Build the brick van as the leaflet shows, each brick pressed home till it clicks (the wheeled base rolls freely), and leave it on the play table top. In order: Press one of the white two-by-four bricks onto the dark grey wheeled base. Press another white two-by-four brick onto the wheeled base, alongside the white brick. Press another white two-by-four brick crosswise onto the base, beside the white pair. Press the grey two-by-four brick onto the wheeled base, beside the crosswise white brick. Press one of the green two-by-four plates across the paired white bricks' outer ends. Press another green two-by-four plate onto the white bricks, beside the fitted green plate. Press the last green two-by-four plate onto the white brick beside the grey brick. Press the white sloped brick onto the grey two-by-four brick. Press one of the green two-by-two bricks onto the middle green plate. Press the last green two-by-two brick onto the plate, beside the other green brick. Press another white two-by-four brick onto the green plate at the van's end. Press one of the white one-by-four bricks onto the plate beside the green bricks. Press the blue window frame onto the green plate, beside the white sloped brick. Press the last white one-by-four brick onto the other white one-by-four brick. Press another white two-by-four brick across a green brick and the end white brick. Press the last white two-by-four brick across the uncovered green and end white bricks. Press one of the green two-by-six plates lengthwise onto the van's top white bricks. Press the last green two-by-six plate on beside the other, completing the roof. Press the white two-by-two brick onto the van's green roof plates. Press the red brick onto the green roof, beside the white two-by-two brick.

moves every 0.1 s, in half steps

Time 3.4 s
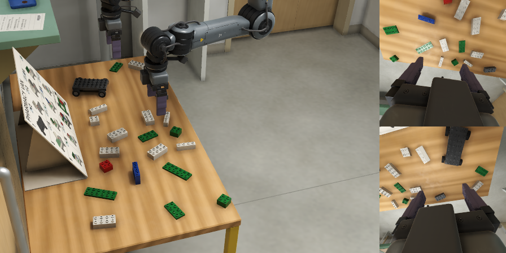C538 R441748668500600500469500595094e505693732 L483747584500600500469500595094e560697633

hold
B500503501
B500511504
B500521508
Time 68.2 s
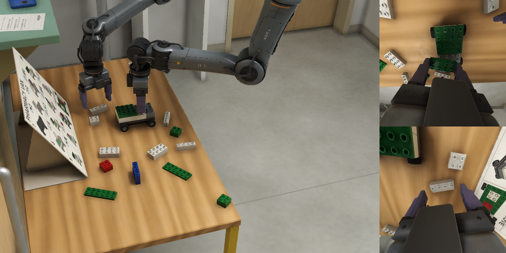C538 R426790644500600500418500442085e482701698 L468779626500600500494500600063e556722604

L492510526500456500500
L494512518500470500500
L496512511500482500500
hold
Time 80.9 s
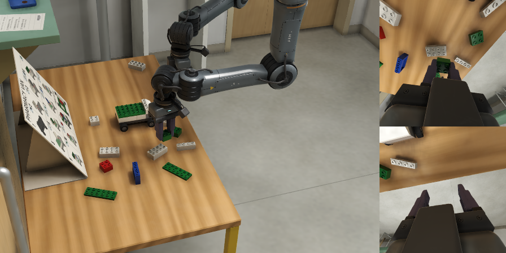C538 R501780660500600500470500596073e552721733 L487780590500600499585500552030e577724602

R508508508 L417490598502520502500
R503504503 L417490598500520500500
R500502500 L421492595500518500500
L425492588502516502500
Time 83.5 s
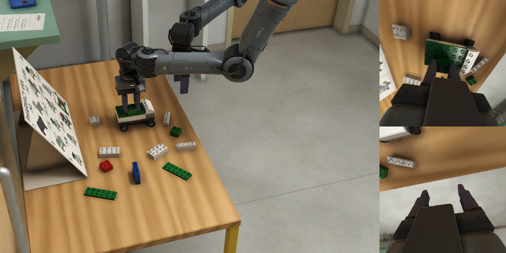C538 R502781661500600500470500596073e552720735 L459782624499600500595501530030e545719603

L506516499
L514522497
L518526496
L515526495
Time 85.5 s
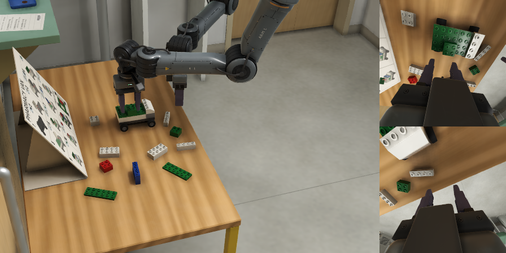C538 R500784641500600501500499600052e541723724 L459774612500600500596500529041e547719603

R493514403498542500500 L501500385
R493514405500540500500 L500506379
R493514411500538500500 L500508379
R494512426498534500500 L498512382
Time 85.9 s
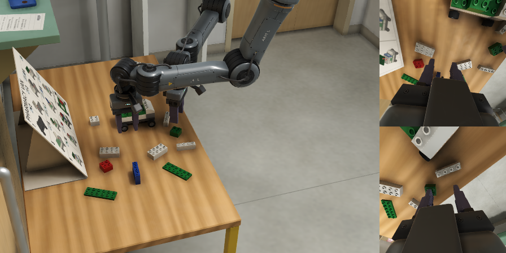C538 R498788621500600501530499595052e533723706 L459776585500600500596500530041e547719597

R495512442498526500500 L500516389
R498510462500516500500 L500516408
R497508478500510500500 L502516426
R498506492 L500514453
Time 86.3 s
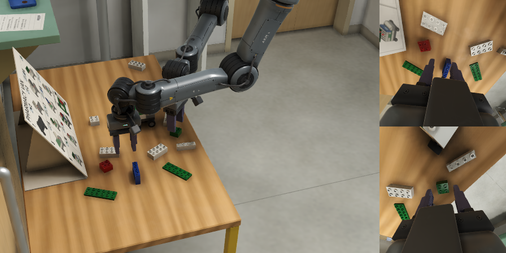C538 R498790613500600501541499591052e530721697 L460779566500600500596500530041e544717588

R500504498 L500514473
L499510488
hold
L500502500
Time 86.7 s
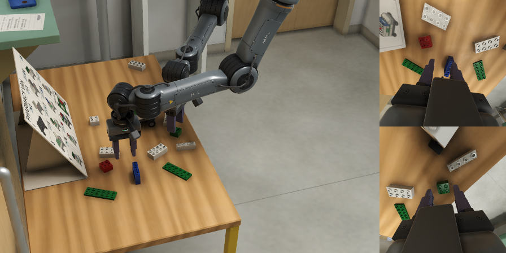C538 R498790613500600500541500591052e530721696 L459781564500600500596500530041e544717585

hold
hold
hold
R500510502
R500520502
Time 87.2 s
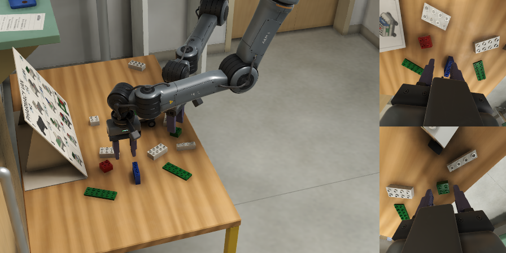C538 R498791613500600500541500591052e530721696 L459781564500600500596500530041e544717585

R502526502
R500526500
R500520500
R500512500498500500465e494500501
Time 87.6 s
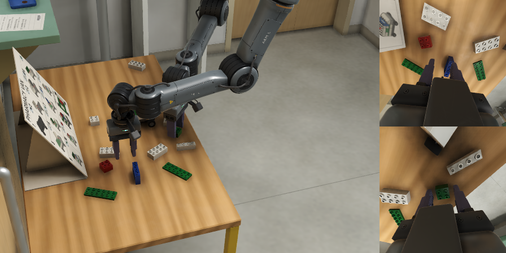C538 R498796613500600501541499591052e530721695 L460781564500600500596500530041e544717585

hold
R498502502500500500500
hold
hold
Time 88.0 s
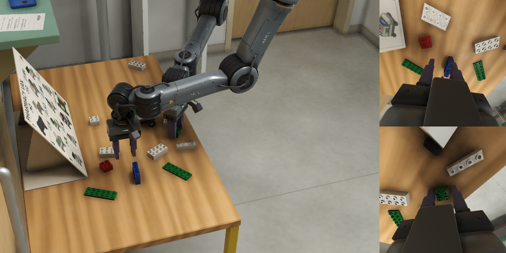C538 R498797614500600500541500591037e529721696 L460781564500600500596500530041e544717585

hold
hold
hold
R500498500
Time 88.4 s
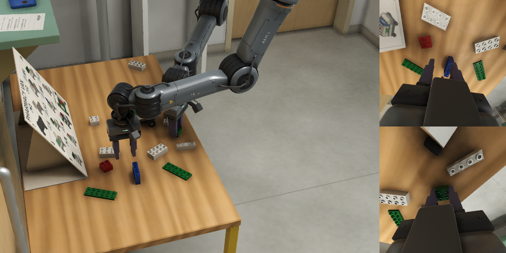C538 R498797613500600500541500591030e529721696 L460781564500600500596500530041e544717585

R500488500
R500476500
R502464500
R500452500 L500502500
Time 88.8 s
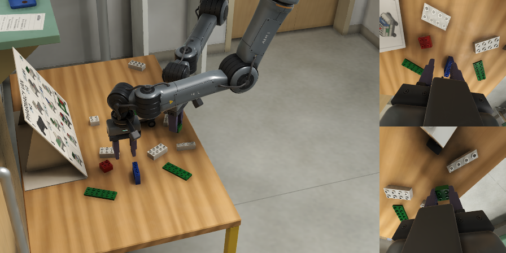C538 R498792613500600500541500591030e530721697 L459781564500600500596500530041e544717585

R495446503500504500500 L505504503500498500500
R483444508500508500500 L510504508500494500540
R461446519502522500500 L521506522500486500540
R439450528502536500500 L534508533500478500540
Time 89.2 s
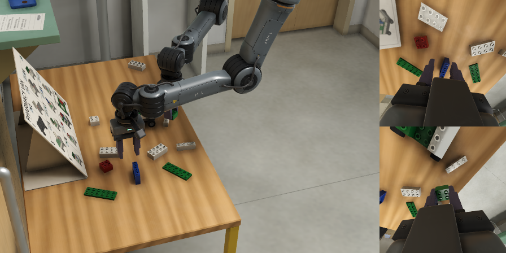C538 R492778616500600500552500585030e529722699 L463782567500600500593500537041e547718587

R415462539500550500500 L549510546500470500540
R402476546500558500500 L559512554500466500540
R398488549500560500500 L562514556500464500529
R402494546500558500500 L557514553500464500500
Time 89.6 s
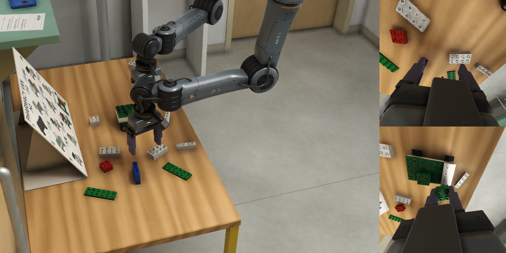C538 R473773625501600500580500560030e525721699 L474784577499600500582501557084e561723595

R415500539500550502500 L549516544500470498500
R433506529500538502500 L538518535502478498500
R455510520502524502500 L525518521502484500500
R474508512500514500500 L515516513500490500500
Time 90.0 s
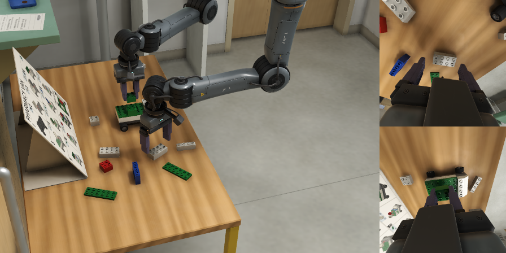C538 R457775632500600500595500532030e519720698 L483789586500600500569500572084e571724597

R489506505500508500500 L507512505
R496504501 L502508502
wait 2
L500500500
hold
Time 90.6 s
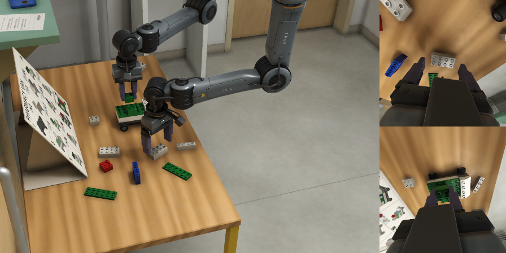C538 R456775633500600500595500530030e519720697 L484790586500600500569500573084e572724597

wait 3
R502502500
R502504502
R502512502
R500518500
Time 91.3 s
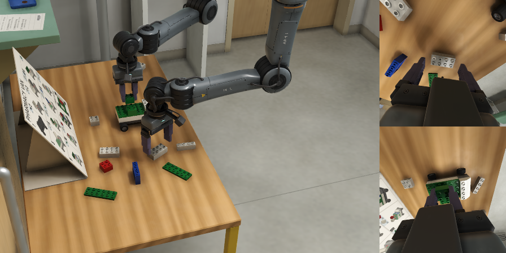C538 R457777633501600500595499530030e519720697 L484790586500600500569500573084e572724597

R500518498
R502514498
R502512498
R502512498
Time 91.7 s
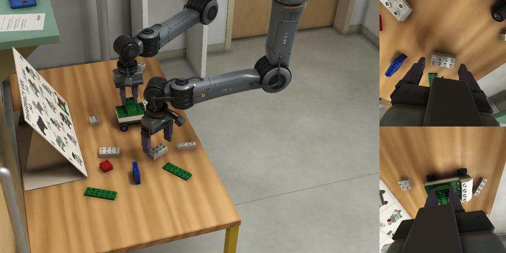C538 R457780632500600500595500530030e519720696 L484790586500600500569500573084e572724597

R500510498
R500510498
R502512500
R505516503
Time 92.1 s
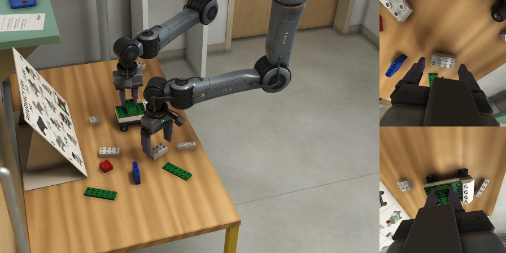C538 R457782632500600500595500530030e519719696 L483790586500600500569500573084e572724597

R510522506
R512526510
R510524508
R510524508
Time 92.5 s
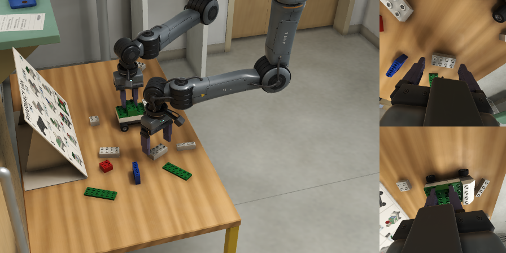C538 R457783632500600500595500530030e520720696 L483790586500600500569500573084e572723597

hold
hold
hold
hold
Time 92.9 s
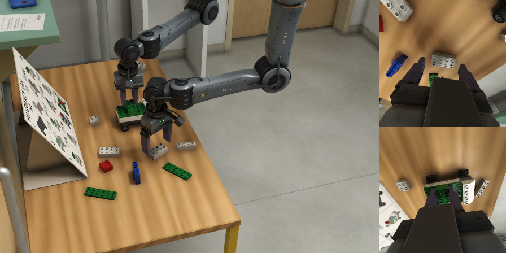C538 R457783632500600499595500530030e520720696 L483790586500600500569500573084e572724597

hold
hold
R505514505 L504510501
R500504502 L504520501
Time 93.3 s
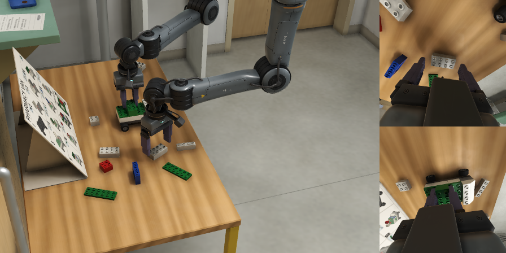C538 R457783632500600500595500530030e520720696 L484792586500600500569500573084e572724596

R500502500 L502526502
L498528500
L498520500
R500502500500502500511 L500512500500500500465
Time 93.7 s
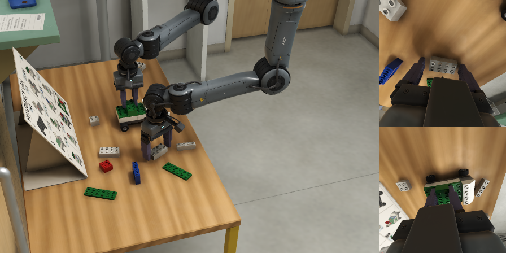C538 R457783632500600500595500530030e520720696 L483796586500600500569500573084e571724594

L502506500
hold
hold
hold
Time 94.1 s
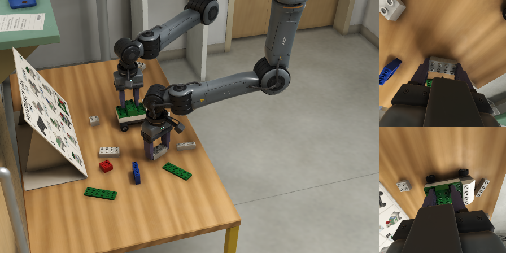C538 R457783632500600500596500529041e520720696 L484797586500600500569500573062e571724594

hold
R500498500
R500488500 L500494500
R500478502 L500486500
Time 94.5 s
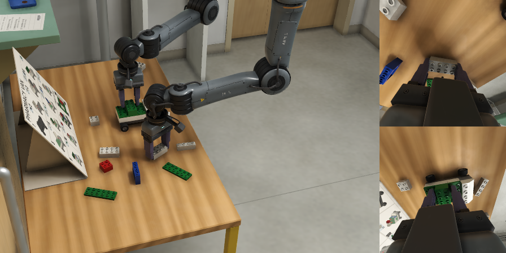C538 R457782632500600500596500529041e520720696 L484796586500600500569500573062e571724594

R503472503 L497478503500504500500
R508470510502498500500 L493472508500512500500
R522474524500496500500 L484464520500528500500
R538482541500494500500 L472460533500546500500
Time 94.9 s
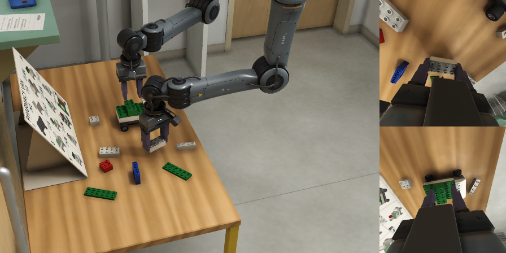C538 R461775636500600500595500531041e521721701 L481789589500600500579500561062e570724596

R552494558502494500500 L463458545500564500500
R560500567500492500500 L456456553500578500500
R563506570500492500500 L453458556500582500500
R565510570500492498500e569502569 L455460555500582500500
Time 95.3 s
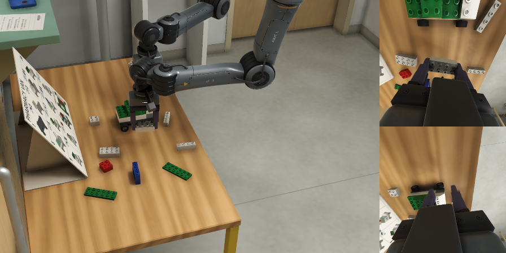C538 R472775649500600500593500536041e532724716 L473780599500600500599500514062e560722600

R562514568500492498500e570498564 L455464555502582500500
R559516565500492500500e563492562 L453470556502582500500
R549518557502492500500e552490552 L453480556500582500500
R538516543502494500500 L452486554500582500500
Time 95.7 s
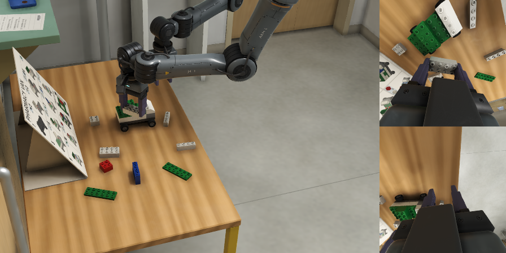C538 R486779664500600500591500542041e546722729 L461774613500600500584500445062e546719604

R526514527 L454494549500580500500
R516514515500498500500 L456500549500576500500
R508510507 L464504543500564500500
L472506533502550500500
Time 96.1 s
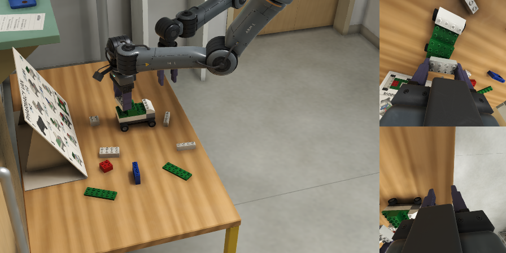C538 R489781668500600500590500544041e550721733 L452774623500600500543499410062e532712602

R500502500 L482508522502534500500
L488508513500520502500
L495506505500510502500
L500504502
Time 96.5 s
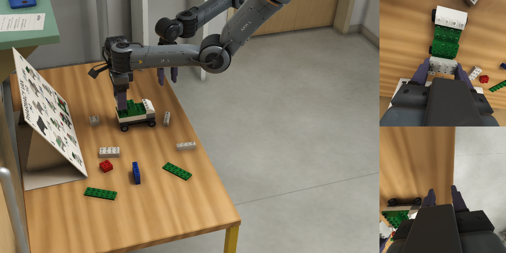C538 R489781668500600500590500543041e550721733 L450775625500600500530500405062e527709600

L500502500
hold
hold
L500500500
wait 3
L500502500
L502504502
